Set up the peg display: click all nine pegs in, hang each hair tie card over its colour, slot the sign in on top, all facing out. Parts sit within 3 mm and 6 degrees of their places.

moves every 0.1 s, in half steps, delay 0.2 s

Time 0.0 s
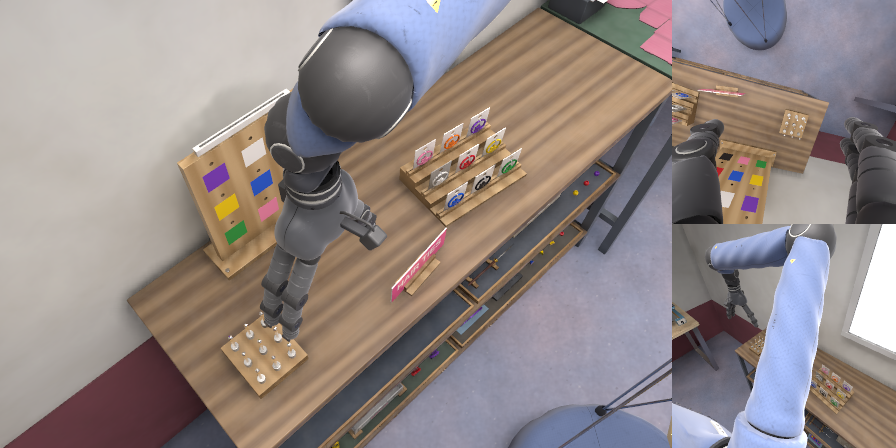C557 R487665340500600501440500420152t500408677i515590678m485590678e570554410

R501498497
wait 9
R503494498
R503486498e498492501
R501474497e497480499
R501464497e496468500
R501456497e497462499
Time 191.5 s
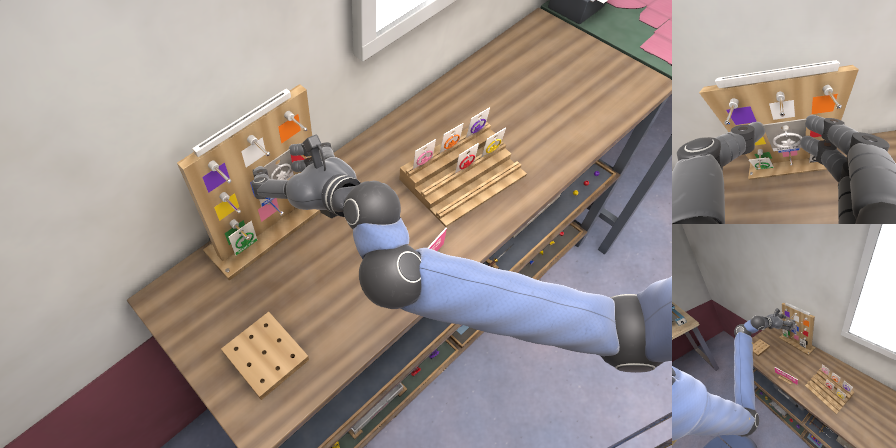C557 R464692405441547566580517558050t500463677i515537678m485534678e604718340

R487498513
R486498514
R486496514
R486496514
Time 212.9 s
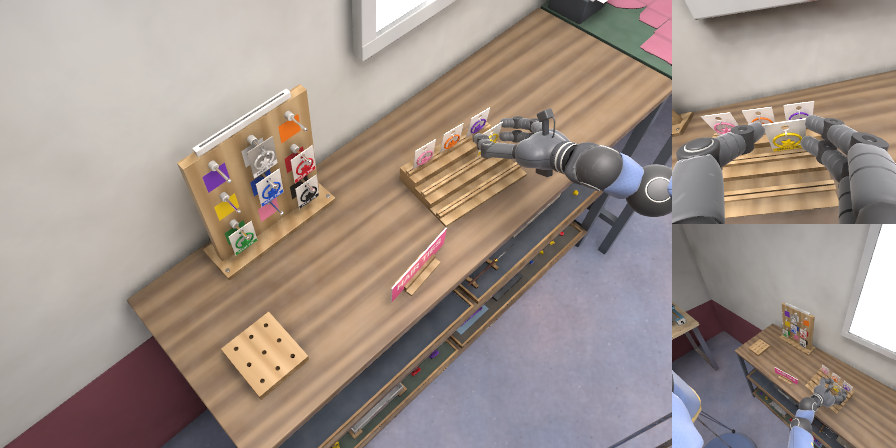C557 R565732454449547572585517549050t500463677i515537678m485534678e718679375

R383480426500496500500e402588463
R383482426500496500500e393582459
R385482430502496501500e388576458
R384484429502496501500e382572457
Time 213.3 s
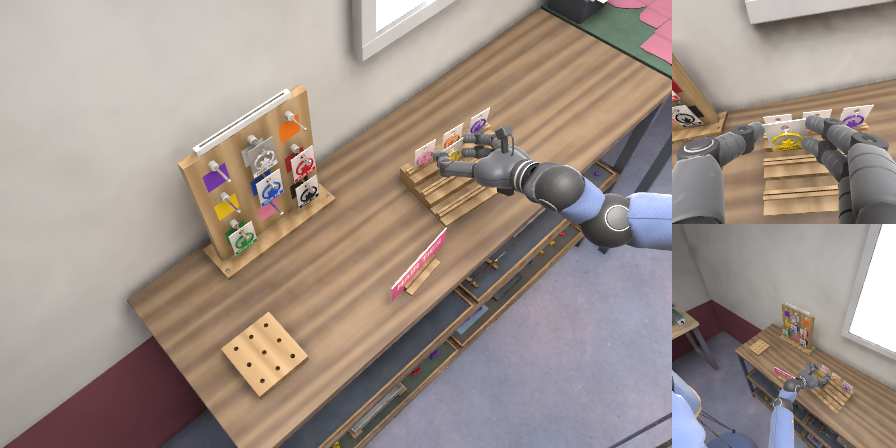C557 R544728440447547571584517551050t500463677i515537678m485534678e702694369

R383482431500496500500e376564458
R383484431e372556457
R383484431500498500500e370546456
R381482430500496500500e370540456
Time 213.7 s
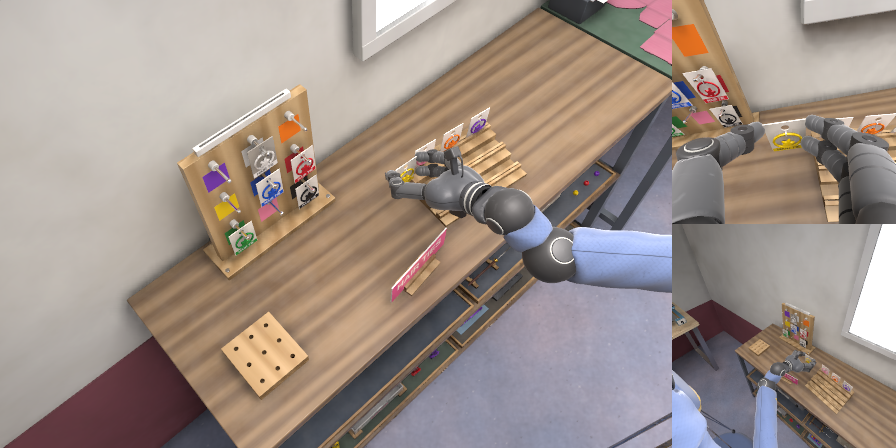C557 R516724424445547569583517554050t500463677i515537678m485534678e670712356

R383482433e372530457
R380482434500498500500e371524459
R380482434500498500500e373514460
R379482436500496500500e374508461
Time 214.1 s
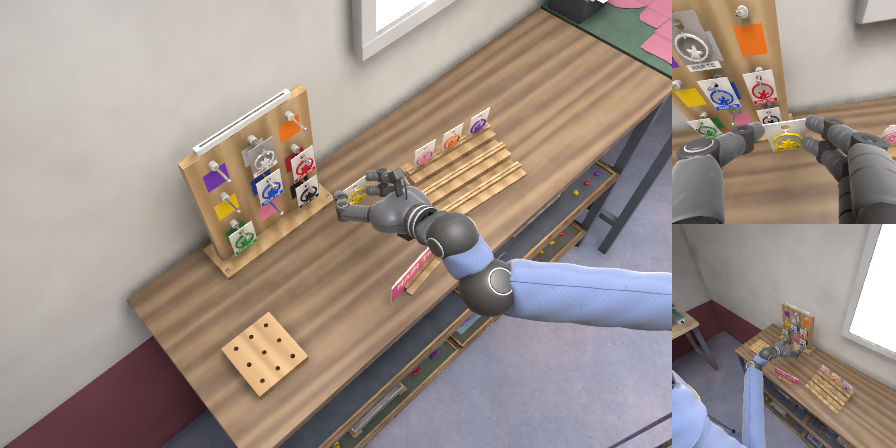C557 R491721410444547568581517556050t500463677i515537678m485534678e642719346

R381480437e379502465
R386482440e384494468
R401484453500498500500e401490475
R418486461e421490481
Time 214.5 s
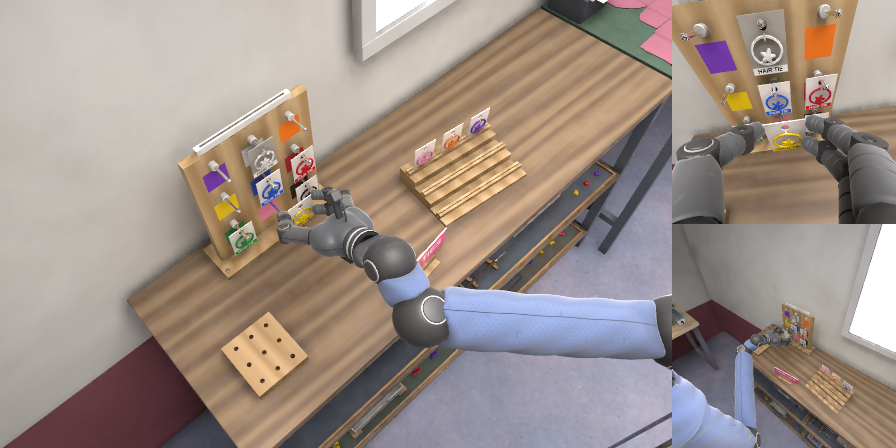C557 R465718397442547567580517557050t500463677i515537678m485534678e615720338

R445490478
R466492489
R483494496
hold
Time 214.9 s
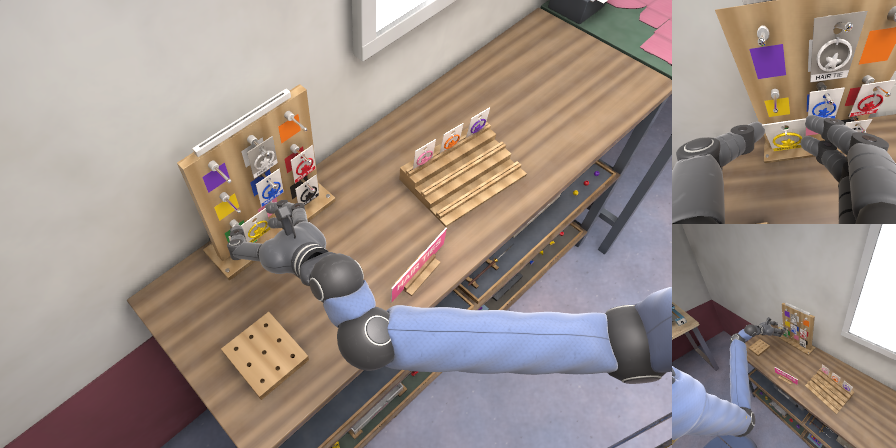C557 R450716391442547567580517558050t500463677i515537678m485534678e602718334

hold
R502498497
hold
hold
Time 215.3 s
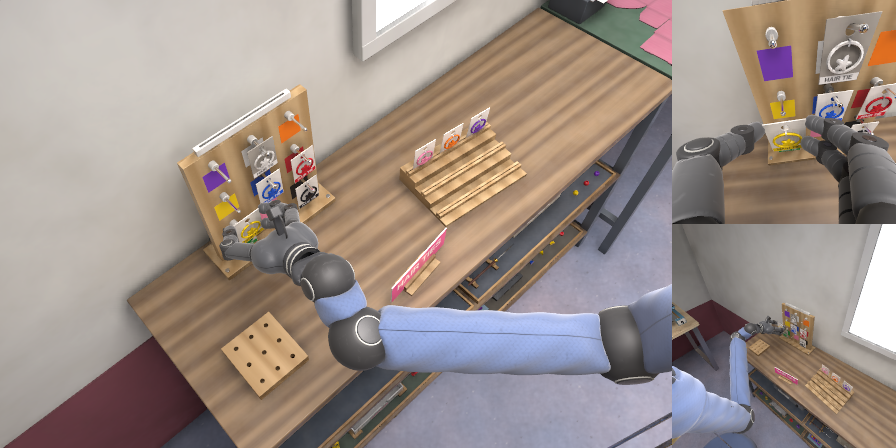C557 R448716391442547567580517558050t500463677i515537678m485534678e601718334

R501498498
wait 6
R496496502499498502500
R491494506
R488494511
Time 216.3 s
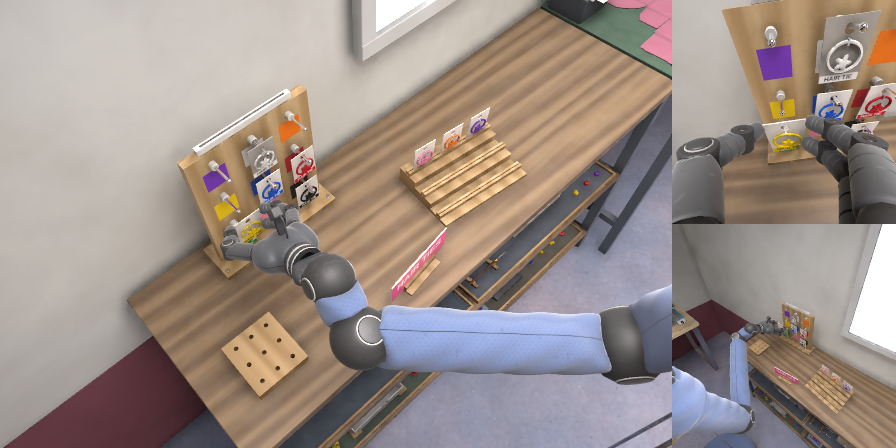C557 R448716391441547566579518558050t500463677i515537678m485534678e602718335

R485496512
R486498514
R486496514e489494517
R484496513e488494518
